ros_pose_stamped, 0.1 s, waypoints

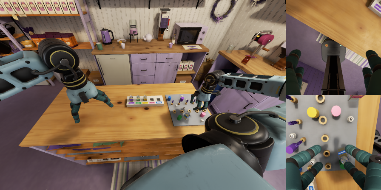R 241 -541 131, 0 0 -100, -83 55 0, 42, tips 19 -29 131, 19 29 131, -19 28 131, -19 -29 131. L 409 8 313, 0 0 -100, 0 -100 0, 112, tips 19 66 131, 19 -66 131, -19 -66 131, -19 66 131. Head -33 47. Camera 111 -37 636, 57 -37 -73, -54 -84 0
right_pose: {position: {x: 0.2406, y: -0.5410, z: 0.1312}, orientation: {x: -0.472, y: 0.881, z: 0.001, w: 0.003}}
right_gripper: {position: 0.0416}
right_thumb: {thumb_x: 0.0186, thumb_y: -0.0291, thumb_z: 0.1311}
right_index: {index_x: 0.0186, index_y: 0.0288, index_z: 0.1311}
right_middle: {middle_x: -0.0186, middle_y: 0.0285, middle_z: 0.1313}
right_ring: {ring_x: -0.0186, ring_y: -0.0287, ring_z: 0.1314}
left_pose: {position: {x: 0.4087, y: 0.0081, z: 0.3130}, orientation: {x: -1.000, y: 0.000, z: -0.001, w: 0.000}}
left_gripper: {position: 0.1117}
left_thumb: {thumb_x: 0.0186, thumb_y: 0.0661, thumb_z: 0.1310}
left_index: {index_x: 0.0186, index_y: -0.0661, index_z: 0.1310}
left_middle: {middle_x: -0.0186, middle_y: -0.0661, middle_z: 0.1310}
left_ring: {ring_x: -0.0186, ring_y: 0.0661, ring_z: 0.1310}
head: {pan: -0.575, tilt: 0.821}

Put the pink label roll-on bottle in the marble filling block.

right_pose: {position: {x: 0.1663, y: -0.5983, z: 0.1227}, orientation: {x: -0.497, y: 0.868, z: -0.003, w: 0.001}}
right_gripper: {position: 0.0427}
right_thumb: {thumb_x: 0.0186, thumb_y: -0.0295, thumb_z: 0.1311}
right_index: {index_x: 0.0186, index_y: 0.0295, index_z: 0.1311}
right_middle: {middle_x: -0.0186, middle_y: 0.0287, middle_z: 0.1313}
right_ring: {ring_x: -0.0186, ring_y: -0.0290, ring_z: 0.1314}
left_pose: {position: {x: 0.4093, y: 0.0076, z: 0.3127}, orientation: {x: -1.000, y: -0.004, z: -0.001, w: 0.001}}
head: {pan: -0.562, tilt: 0.823}
